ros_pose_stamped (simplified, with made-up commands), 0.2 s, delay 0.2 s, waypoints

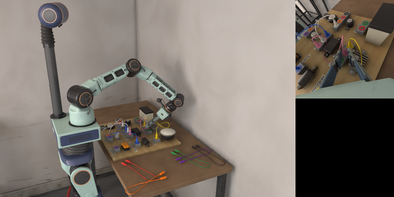R 483 118 65, -50 51 -70, 72 70 0, 22. Base. Camera -218 -1410 873, 39 85 -35, 91 -42 -1
pose: {position: {x: 0.4834, y: 0.1181, z: 0.0650}, orientation: {x: -0.358, y: -0.850, z: -0.149, w: 0.357}}
gripper: {position: 0.0218}
base: {forward: 0.0000, left: 0.0000, turn_left: 0.000}

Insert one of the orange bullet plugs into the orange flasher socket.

pose: {position: {x: 0.4923, y: 0.1087, z: 0.1089}, orientation: {x: -0.358, y: -0.852, z: -0.150, w: 0.352}}
base: {forward: 0.0000, left: -0.0003, turn_left: 0.000}
